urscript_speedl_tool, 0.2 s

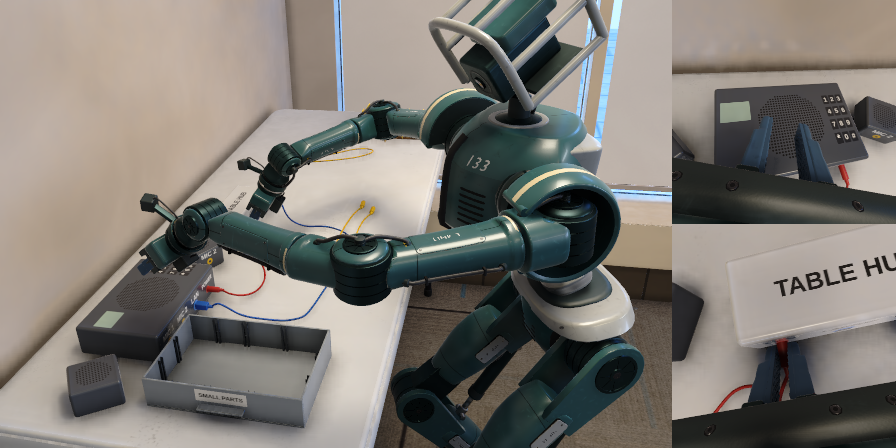R -242 752 1455, -48 87 13, 23 -2 97, 10. L -368 624 1065, -64 64 43, 55 -1 84, 26. Base. Camera 1525, -2 46 89, 100 4 0

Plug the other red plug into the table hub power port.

speedl(in_tool([0.000, 0.000, 0.000, 0.00, -0.02, 0.00]), a=5) # right
rq_move(254) # right
speedl(in_tool([0.000, 0.000, 0.000, 0.00, 0.00, 0.00]), a=5) # left
rq_move(195) # left
set_base([0.000, 0.000, 0.00])
